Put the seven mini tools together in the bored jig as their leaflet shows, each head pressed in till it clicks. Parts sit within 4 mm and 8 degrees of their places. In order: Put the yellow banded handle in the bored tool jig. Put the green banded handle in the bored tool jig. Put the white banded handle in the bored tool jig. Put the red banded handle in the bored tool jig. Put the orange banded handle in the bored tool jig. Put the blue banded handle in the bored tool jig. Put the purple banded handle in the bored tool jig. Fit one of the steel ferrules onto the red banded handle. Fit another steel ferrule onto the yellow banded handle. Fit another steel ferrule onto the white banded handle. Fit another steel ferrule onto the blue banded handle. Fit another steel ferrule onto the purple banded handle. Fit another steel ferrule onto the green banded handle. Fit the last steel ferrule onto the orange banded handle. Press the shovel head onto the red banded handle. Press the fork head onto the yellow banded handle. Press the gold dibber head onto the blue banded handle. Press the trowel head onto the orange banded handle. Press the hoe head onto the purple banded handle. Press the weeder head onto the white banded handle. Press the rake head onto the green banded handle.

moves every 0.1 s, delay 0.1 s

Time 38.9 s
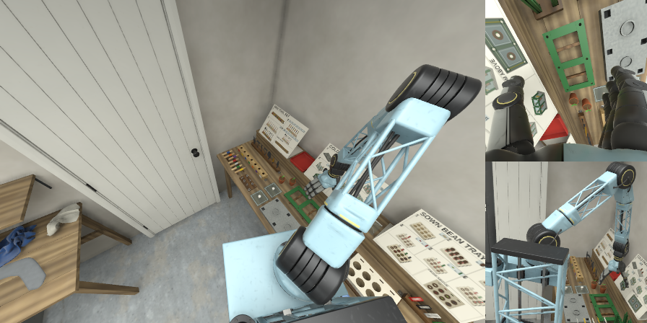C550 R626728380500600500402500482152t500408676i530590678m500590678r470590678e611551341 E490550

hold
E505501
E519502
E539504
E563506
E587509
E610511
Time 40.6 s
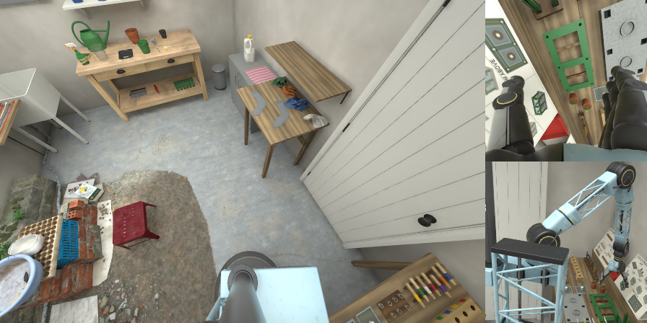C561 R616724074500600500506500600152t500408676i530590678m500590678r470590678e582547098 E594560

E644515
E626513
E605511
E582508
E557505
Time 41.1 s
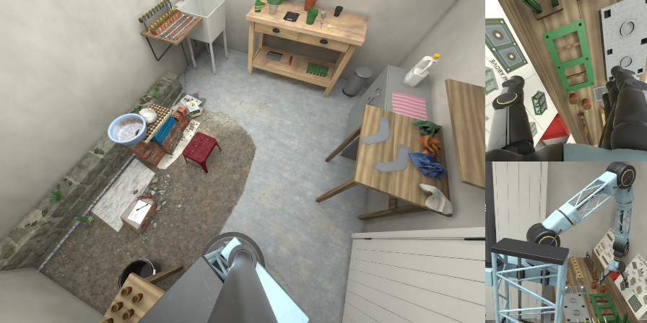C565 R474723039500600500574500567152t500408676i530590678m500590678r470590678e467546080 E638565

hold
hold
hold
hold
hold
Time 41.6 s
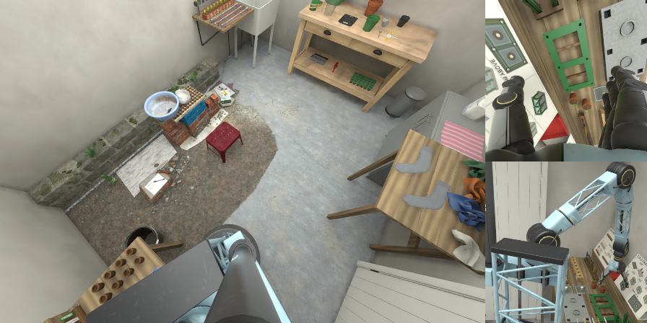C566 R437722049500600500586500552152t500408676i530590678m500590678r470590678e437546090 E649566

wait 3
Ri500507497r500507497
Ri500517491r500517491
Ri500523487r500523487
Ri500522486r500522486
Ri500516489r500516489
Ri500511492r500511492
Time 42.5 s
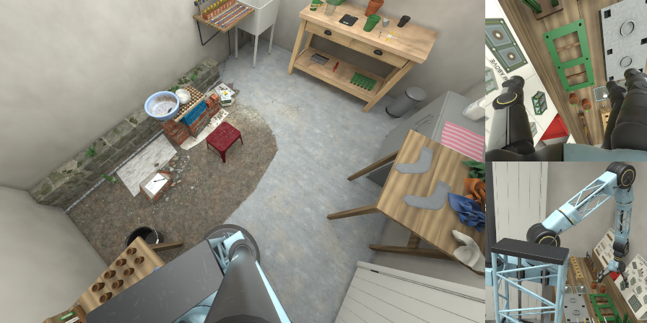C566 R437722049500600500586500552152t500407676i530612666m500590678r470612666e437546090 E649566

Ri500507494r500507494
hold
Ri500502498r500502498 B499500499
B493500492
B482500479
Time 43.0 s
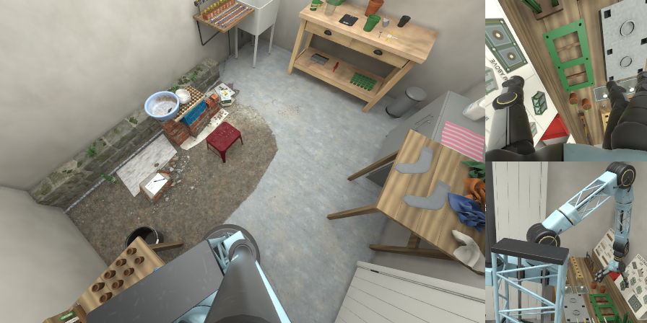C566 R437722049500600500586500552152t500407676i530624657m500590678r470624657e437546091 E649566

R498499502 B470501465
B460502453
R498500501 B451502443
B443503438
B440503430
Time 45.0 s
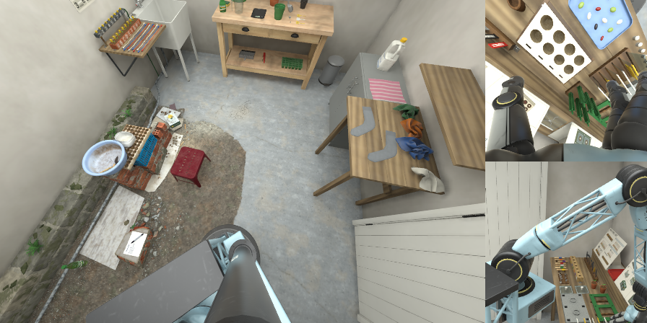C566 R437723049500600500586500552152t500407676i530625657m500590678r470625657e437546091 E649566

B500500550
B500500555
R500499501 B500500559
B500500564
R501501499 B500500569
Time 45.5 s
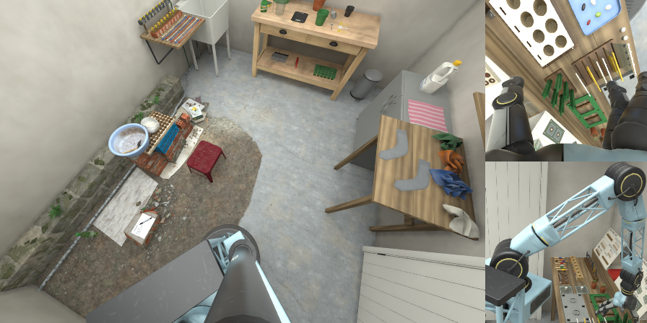C566 R437722048500600500586500552152t500407676i530625657m500590678r470625657e437546090 E649566

B501500572
B500500574
B500500577
B500500579
R501500500 B500500580
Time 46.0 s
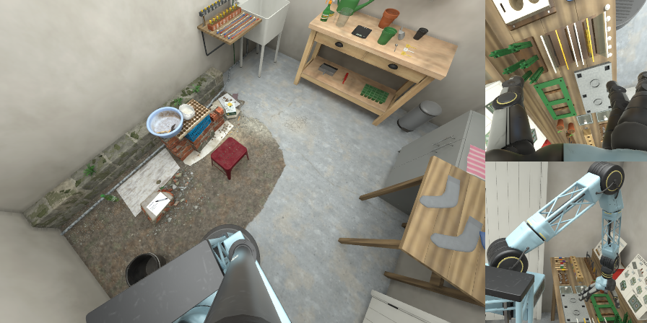C566 R437722048500600500586500552152t500407676i530625657m500590678r470625657e437546090 E649566

B500500581
B500500581
B500500580
B500500578
B500500577
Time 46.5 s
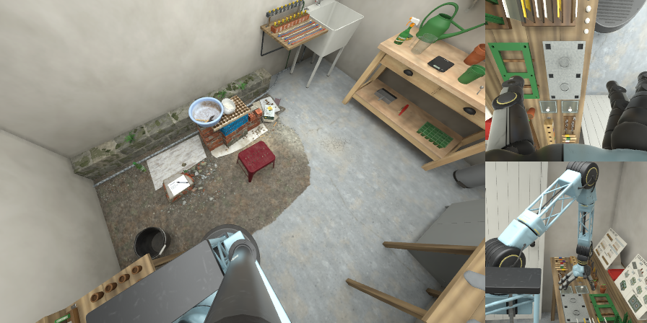C566 R437722049500600500586500552152t500407676i530625657m500590678r470625657e438546090 E649566

B501500575
R499499501 B502500572
B501500568
R500500500 B500500565
B499500560
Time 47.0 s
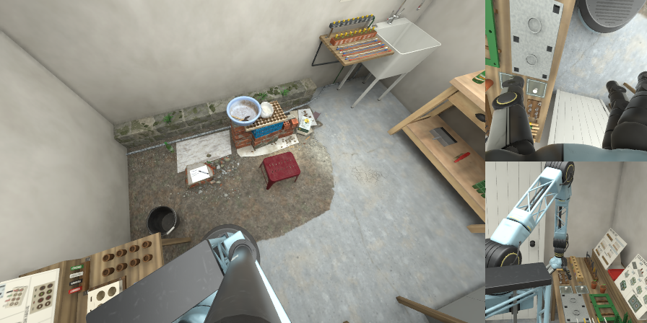C566 R437722049500600500586500552152t500407676i530625657m500590678r470625657e437546091 E649566

B499500555
R499500500 B500500549
B500500544
B500500538
B500500531
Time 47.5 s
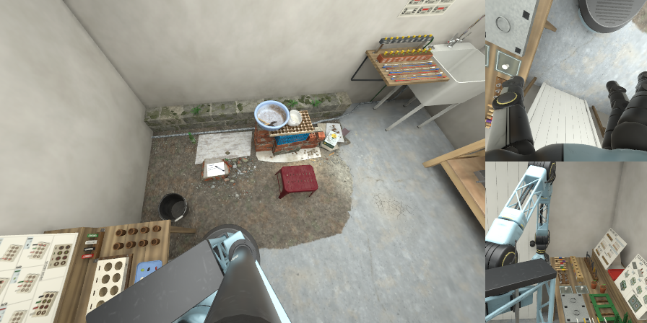C566 R437722049500600500586500552152t500407676i530625657m500590678r470625657e437546090 E649566

B500500524
R499500500 B500500518
B500500512
R499500501
hold
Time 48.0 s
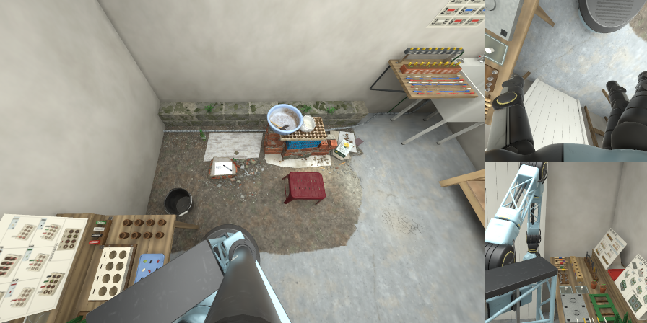C566 R437722049500600500586500552152t500407676i530625657m500590678r470625657e437546090 E649566

hold
hold
hold
E493500
E479499
E461497
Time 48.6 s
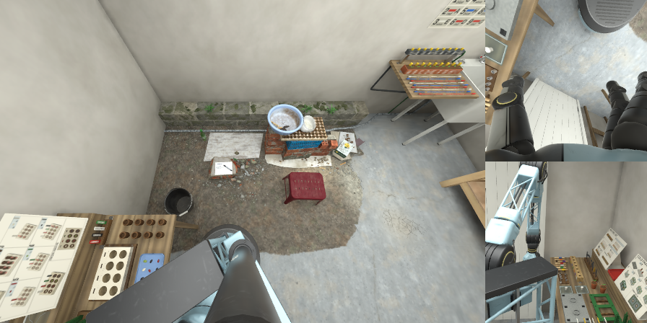C566 R438722048500600500585500552152t500407676i530625657m500590678r470625657e438546090 E649566

E441495
E421493
E401492
E383491
R501500500 E367489
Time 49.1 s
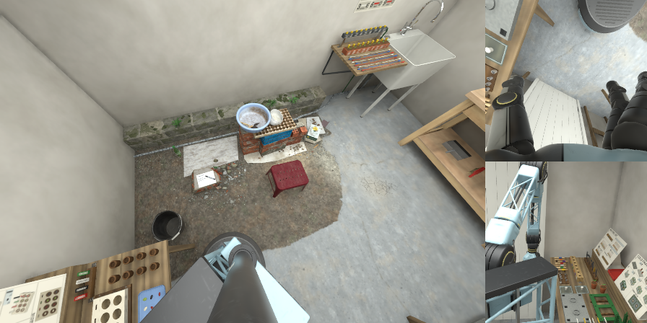C565 R500723037500600500564500576152t500407676i530625657m500590678r470625657e487546077 E630564

E353488
E340487
E329486
E320485
E314485
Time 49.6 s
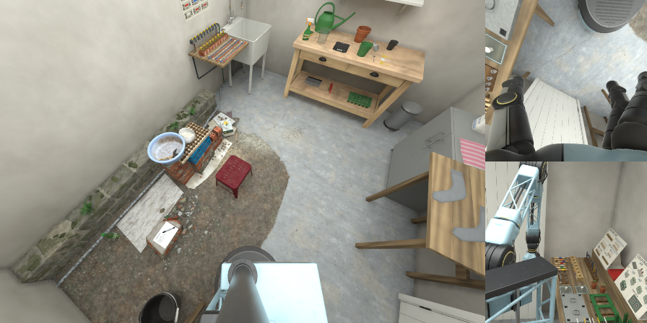C561 R640724095500600500491500600152t500407676i530625657m500590678r470625657e603547113 E584561

E310485
E308484
E309484
E313485
E319485
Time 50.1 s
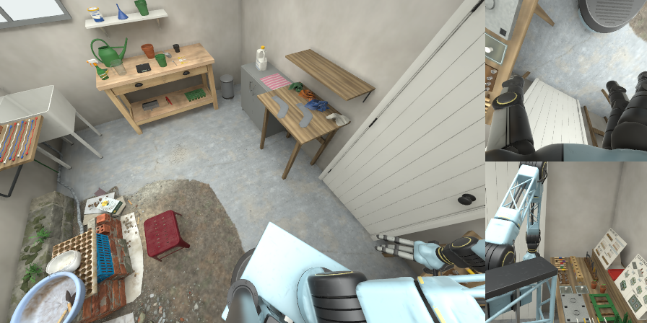C556 R691726278500600500410500544152t500407676i530625657m500590678r470625657e656549256 E526556

E327486
E337487
E350488
E364489
E381490
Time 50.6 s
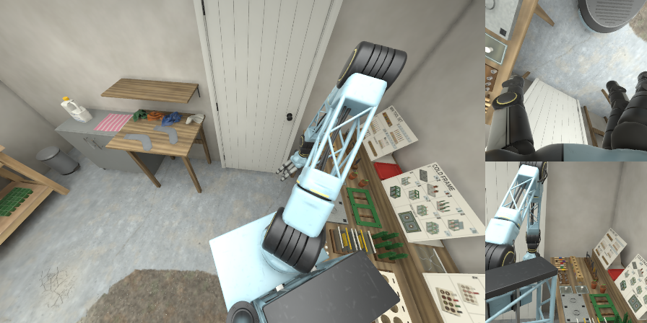C552 R577727411500600500411500454152t500407676i530625657m500590678r470625657e573550369 E473552

E398491
E417493
E437495
E458497
hold
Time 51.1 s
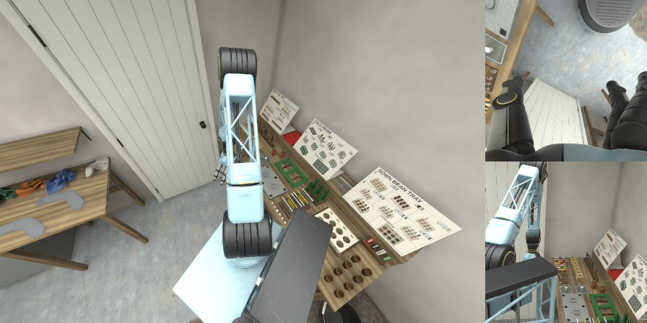C549 R472728423500600500448500415152t500407676i530625657m500590678r470625657e491551386 E441549

hold
hold
hold
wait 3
R505495498t500503500m500497500
R511488496500499500500t500506500m500494500
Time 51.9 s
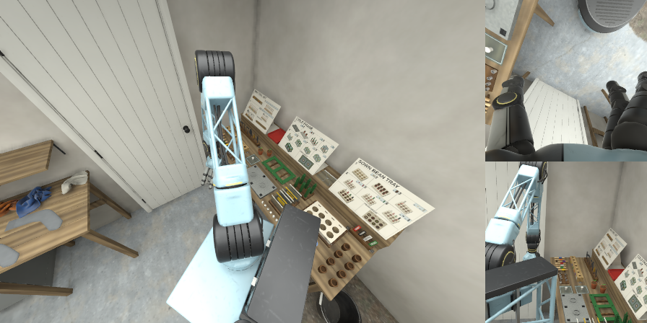C549 R457728420500600500455500411152t500407676i530625657m500590678r470625657e479551385 E437549

R522477493500497500500t500509500m500491500
R531468490500496500500t500510500m500491500
R538460488500494500500t500510499m500490499
R541456487500493500500t500508499m500491499
R541456487499493500500t500506500m500496500e539467462
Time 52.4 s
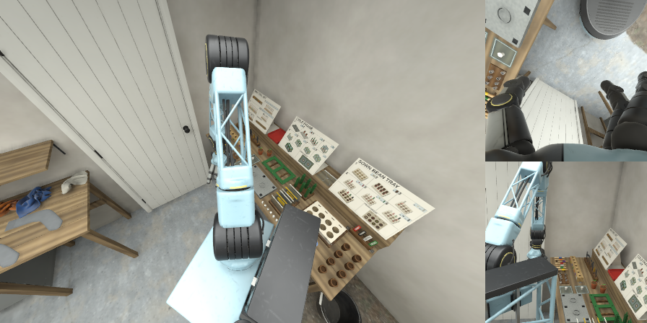C549 R470714416501600501460501408134t500420676i530625657m500577678r470625657e491539375 E437549

R540458487499493500500t500501501m500497501e535470461
R537460488499494500500t500507502i500496503m500482502r500496503e533473461
R536462489499495500500t500499500i500500501m500499500r500500501e529476461
R529470491499497500500t500502499e521482468
R519481494499498500500i500502499r500502499e512489479
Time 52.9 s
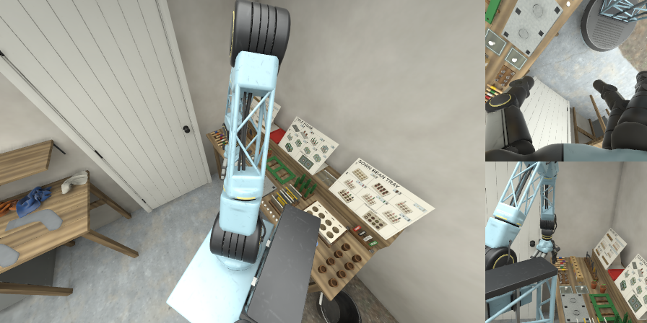C549 R491692410500600501472501404113t500427677i530623658m500563679r470623658e510523354 E437549

R509490498
hold
hold
R501500500
hold
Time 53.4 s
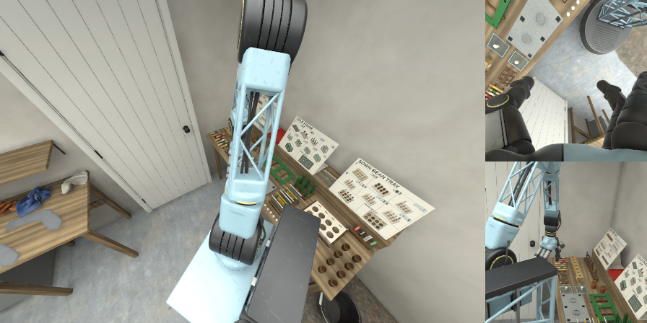C549 R496686408500600500474500404121t500427676i530625657m500571678r470625657e513520348 E437549

B501500500
B505500498
B511500495
B517500492
B522500489
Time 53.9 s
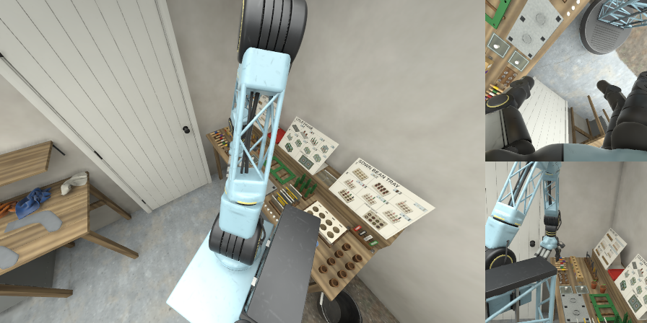C549 R496686408500600500474500404121t500427676i530625657m500571678r470625657e513520348 E437549

B527500486
B533499484
B538499481
B542499480
B547499478
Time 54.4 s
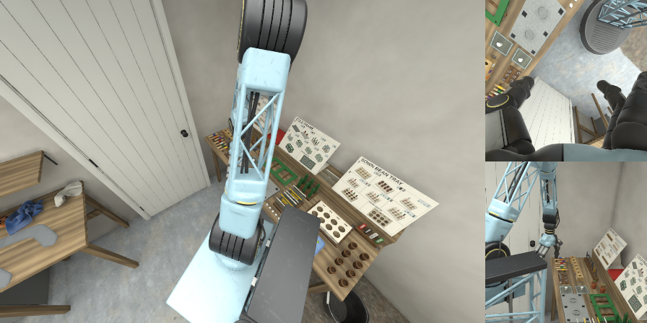C549 R496686408500600500473500404121t500427676i530625657m500571678r470625657e513520348 E437549

B552499476
B557498470
B559498469
R499498496 B561498472
B565498471
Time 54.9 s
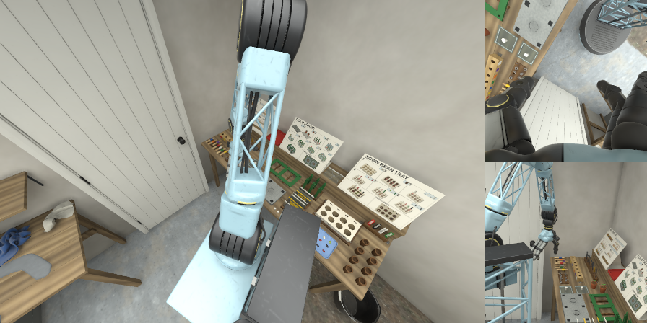C549 R496686408500600500474500404121t500427676i530625657m500571678r470625657e512520349 E437549

B568498468
B570498467
B571498466
B573498465
B575498464
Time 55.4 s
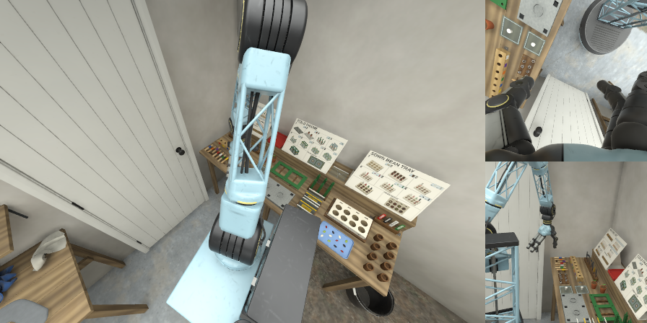C549 R496686408500600500473500404121t500427676i530625657m500571678r470625657e513520349 E437549

B575497463
B575497463
B575497465
B574498465
B573498465
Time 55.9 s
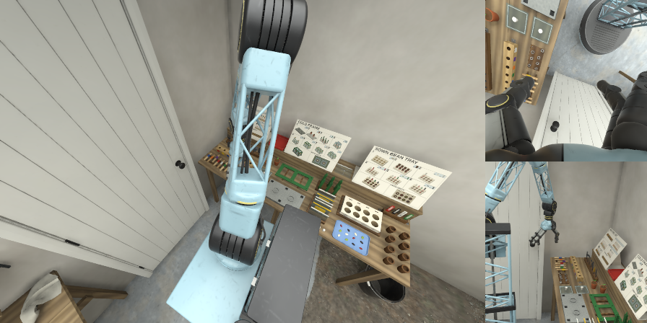C549 R496686408500600500473500404121t500427676i530625657m500571678r470625657e513520348 E437549

B572498465
B570498466
B567498467
B565498468
B562498470
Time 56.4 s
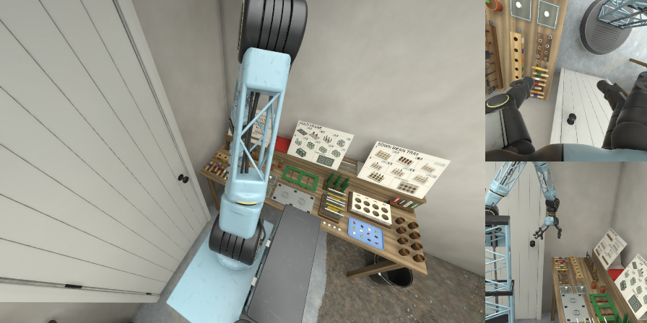C549 R497687408500600500473500404121t500427676i530625657m500571678r470625657e513520348 E437549

B558498472
B554498474
B551498477
B546499479
B542499481
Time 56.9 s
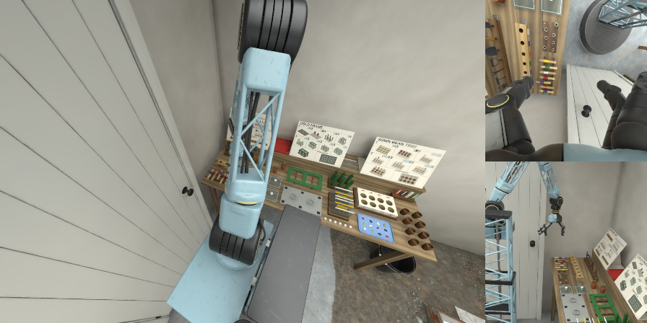C549 R497686408500600500473500404121t500427676i530625657m500571678r470625657e513520348 E437549

B537499482
R500500499 B532499485
B526499488
B521499491
B516499493
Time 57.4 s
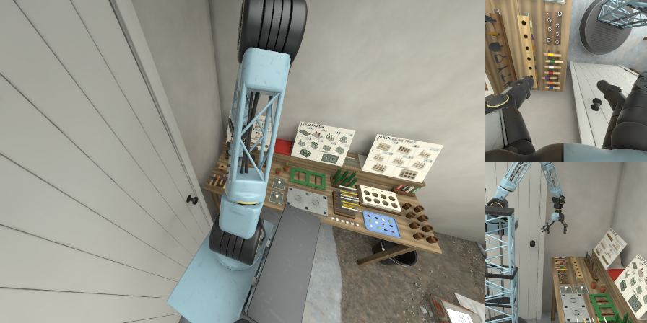C549 R496687408500600500473500404121t500427676i530625657m500571678r470625657e513520348 E437549

B510499495
B505499497
hold
hold
hold
